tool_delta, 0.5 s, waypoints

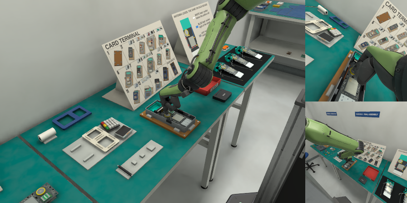R 61 576 760, -3 100 0, -79 -2 62, 0, tips 21 44 80, 17 48 125, 6 44 74, -10 40 66. Base. Camera 1443, 0 57 82, 100 0 0

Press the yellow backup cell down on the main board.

R500500505500500500500t500500500i499500500m500500500r500500500 B500500500
